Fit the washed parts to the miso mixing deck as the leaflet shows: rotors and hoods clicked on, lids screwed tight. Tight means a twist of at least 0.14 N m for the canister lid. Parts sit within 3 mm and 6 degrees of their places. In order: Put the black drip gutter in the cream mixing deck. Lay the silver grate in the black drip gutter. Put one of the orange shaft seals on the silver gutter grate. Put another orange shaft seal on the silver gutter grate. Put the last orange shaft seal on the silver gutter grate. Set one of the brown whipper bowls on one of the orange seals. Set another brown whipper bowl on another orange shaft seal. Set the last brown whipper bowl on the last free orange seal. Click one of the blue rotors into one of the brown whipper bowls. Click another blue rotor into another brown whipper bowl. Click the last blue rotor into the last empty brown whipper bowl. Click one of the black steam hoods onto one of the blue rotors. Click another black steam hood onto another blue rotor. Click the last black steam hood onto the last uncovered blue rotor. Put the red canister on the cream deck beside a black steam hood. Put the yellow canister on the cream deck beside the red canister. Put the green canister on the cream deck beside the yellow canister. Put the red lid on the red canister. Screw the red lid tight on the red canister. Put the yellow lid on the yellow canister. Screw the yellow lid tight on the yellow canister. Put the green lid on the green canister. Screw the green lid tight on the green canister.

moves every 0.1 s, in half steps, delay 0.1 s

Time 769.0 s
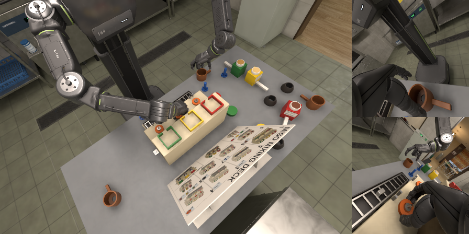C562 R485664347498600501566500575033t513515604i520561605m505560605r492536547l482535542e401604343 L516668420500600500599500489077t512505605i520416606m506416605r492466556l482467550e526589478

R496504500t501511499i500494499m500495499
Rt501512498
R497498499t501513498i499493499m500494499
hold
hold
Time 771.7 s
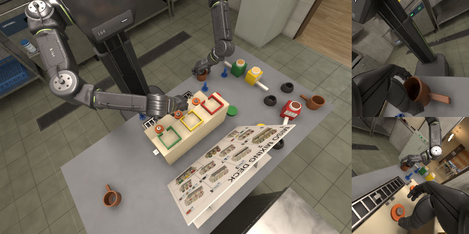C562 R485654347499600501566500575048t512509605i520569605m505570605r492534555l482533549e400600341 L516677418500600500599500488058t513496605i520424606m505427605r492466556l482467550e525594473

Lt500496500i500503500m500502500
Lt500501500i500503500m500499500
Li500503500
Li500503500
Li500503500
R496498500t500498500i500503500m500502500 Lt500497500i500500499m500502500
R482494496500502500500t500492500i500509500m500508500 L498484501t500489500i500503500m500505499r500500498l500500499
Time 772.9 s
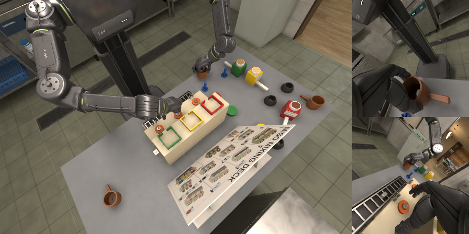C562 R476652343499600501570500571075t512495605i520583605m505583605r492534556l483533550e389598336 L516669417500600500600500492051t513493605i520429606m506429605r492466553l483467548e526591475

R342464438502526499500 L475414392498410501500i499509499m499509498r500500498l500500498
R341464436502528499500 L474420377498396501500
R341464436500528500500 L474432368498388501500t501481498r499500498l500499498
R341464436501528502500 L472444364496384502500e501462457
R339464437501526502500 L470460363496384502500
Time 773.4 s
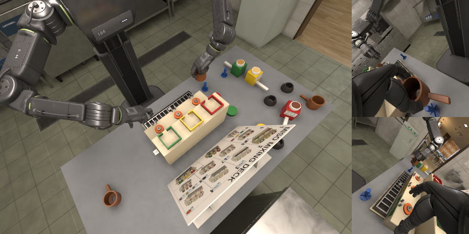C562 R444645330500600500582499557077t512494605i520584605m505584605r492534556l483533550e355592333 L512653396501600501586499550051t513494605i520430605m505430605r492466550l482467545e527584474

R341464436501526502500 L471474365496386500500r500499498l500499499
R344466439500526500500 L473488379494398501500
R352468442500526500500 L476496398494414501500
R381474454500520500500 L482506428494442501500
R414478467499516503500 L488514459494466501500t500481498r500499499l500499499
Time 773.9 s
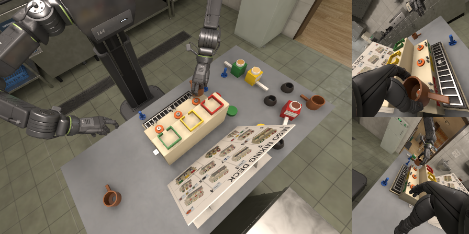C562 R412638317501600500592499540077t512494605i520584605m505584605r492534556l483533550e328586342 L507648369500600501527499596051t513494605i520430605m505430605r492465548l482466544e525572458

R451486482 L496522482496484500500
L500528496
L503522501
R498498501500500500500
L499504503499500498500
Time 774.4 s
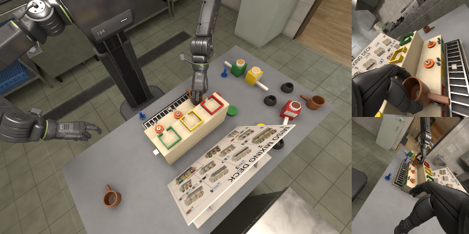C562 R401635312500600500594500533077t512495605i520584605m505584605r492534556l483533550e322583346 L506652364500600499512501599051t512493605i520430605m505430605r492464547l482465543e523572451

hold
hold
L499498503
hold
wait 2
R502498504 L500498504
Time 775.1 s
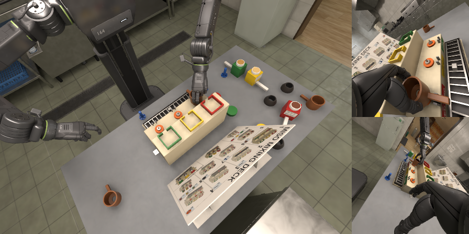C562 R401635312500600500594500533077t512495605i520584605m505584605r492534556l483533550e321583346 L506653364500600499512501599051t512493605i520430605m505430605r492464547l482465543e523573451

R503498505
hold
hold
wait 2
L502500504501500502500
L502504504504498507500e501512502
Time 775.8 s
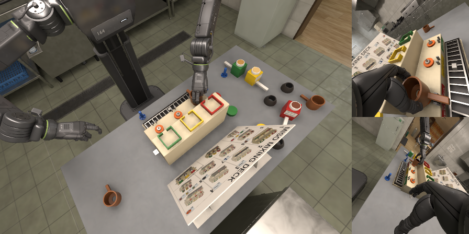C562 R401635312500600500594500533077t512495605i520584605m505584605r492534556l483533550e322583346 L506653364500600499512501599051t512493605i520430605m505430605r492464547l482465543e523573451

L502508504505496511500e501522497
L500512504e502522504
Re503496496 L500512504503498505500e500522500
L500514504e501518502
L499512503
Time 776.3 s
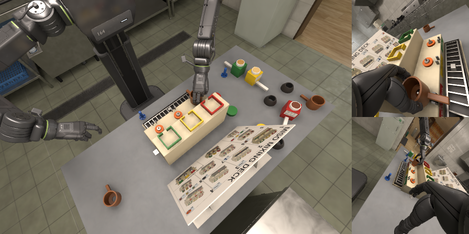C562 R401636312500600500594500533077t512495605i520584605m505584605r492534556l483533550e322584346 L506655364496600501510499599051t512493605i520430605m505430605r492464547l482465543e523576452

L499514503
L499510503
hold
hold
Lt500484498i500508499m501508499
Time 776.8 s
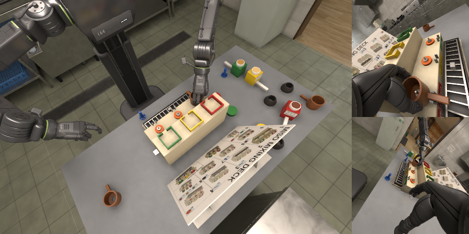C562 R401635312500600500594500533077t512495605i520584605m505584605r492534556l483533550e322583346 L506657364495600501510499599051t512493605i520430605m505430605r492464547l482465543e523578451

L499500503t500493500i500503500m500503500
Lt500501500i500499500m500499500
hold
Lt500501500i500498500m500498500
Lt500502500i500498500m500498500
Lt500504500i500495500m500495500
Lt501506500i500494500m500494500r500501504l500500502
Lt501503500r500501503l500502504
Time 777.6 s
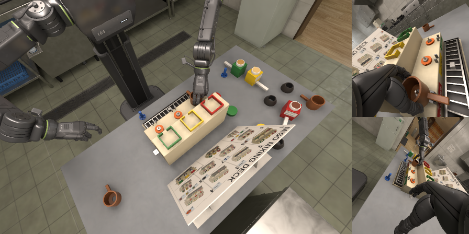C562 R401635312500600500594500533077t512495605i520584605m505584605r492534556l483533550e322583346 L506657364495600502510499599058t512497604i520427605m505426605r492464547l482465543e523578451

Lr500501506l501503504
L501488502t500503500i500495500m500495500r500501504l501502504
L499470503t500505500i500494500m500494500r500501504l500500502
L500444504t500505500r500500502l500500502
L502418508500498500500r500500502
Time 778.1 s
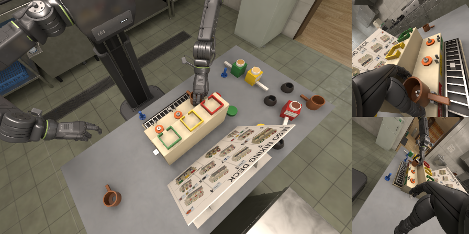C562 R401635312500600500594500533077t512495605i520584605m505584605r492534556l483533550e322583346 L506655364495600502510499599072t512503605i520418605m505419605r492466554l482467548e523577452

L513422527500486500500
L531446554500468500500l500500501
L560484584501442497500
L590512605501418497500
L620530601501400497500e510528587
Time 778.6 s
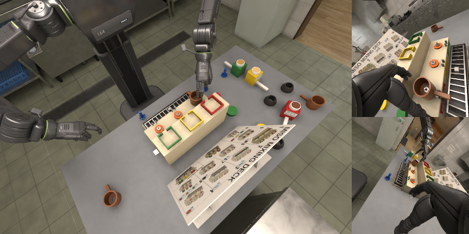C562 R401636312500600500594500533077t512495605i520584605m505584605r492534556l483533550e322583346 L510643371496600501495499600077t512506604i520416605m505416605r492466555l482467550e525571462

L643538581499388498500e505530555
L657542547500386496500e502526504
L662540511502390495500
L644534489502406495500
L610524479501430497500
